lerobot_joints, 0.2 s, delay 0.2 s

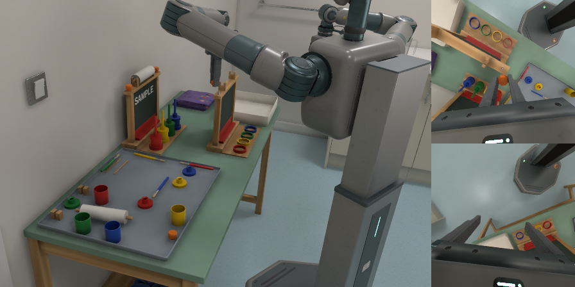R joints 104 75 -90 131 -79 97 -123, 423 -385 1109, 1 0 -100, 0 100 0, 128. L joints 108 23 -107 96 106 -79 140, 610 74 1088, 0 0 -100, -94 34 0, 28. Torso joints 770. Base. Camera -665 1206 1671, 66 -60 -46, -65 -76 6
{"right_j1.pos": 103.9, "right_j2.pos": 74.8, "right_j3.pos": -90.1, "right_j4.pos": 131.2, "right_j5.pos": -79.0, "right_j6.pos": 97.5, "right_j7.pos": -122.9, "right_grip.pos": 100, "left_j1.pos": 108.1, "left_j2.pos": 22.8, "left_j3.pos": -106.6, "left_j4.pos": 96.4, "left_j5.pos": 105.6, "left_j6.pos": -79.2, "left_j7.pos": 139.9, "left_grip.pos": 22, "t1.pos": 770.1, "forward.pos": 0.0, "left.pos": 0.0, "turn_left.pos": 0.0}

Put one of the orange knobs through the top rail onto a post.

{"right_j1.pos": 103.8, "right_j2.pos": 74.9, "right_j3.pos": -90.2, "right_j4.pos": 131.3, "right_j5.pos": -79.1, "right_j6.pos": 97.4, "right_j7.pos": -123.0, "right_grip.pos": 100, "left_j1.pos": 107.5, "left_j2.pos": 22.4, "left_j3.pos": -107.7, "left_j4.pos": 96.6, "left_j5.pos": 104.9, "left_j6.pos": -77.9, "left_j7.pos": 140.6, "left_grip.pos": 14, "t1.pos": 771.0, "forward.pos": 0.0, "left.pos": -0.1, "turn_left.pos": 0.0}
